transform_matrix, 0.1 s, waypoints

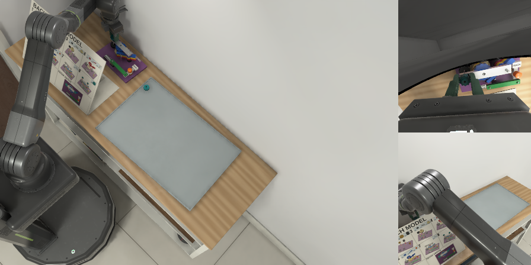R 705 251 939, 0 0 -100, -17 -99 0, 26. Base. Camera 96 -619 2376, 35 18 -92, 67 -73 11
matrix: 0.986 -0.165 0.001 0.705 -0.165 -0.986 0.001 0.251 0.001 -0.001 -1.000 0.939; gripper: 0.026
base: 0.000 0.000 0.000

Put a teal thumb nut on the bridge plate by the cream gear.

matrix: 0.814 -0.581 0.000 0.705 -0.581 -0.814 -0.001 0.249 0.001 0.001 -1.000 0.939; gripper: 0.000
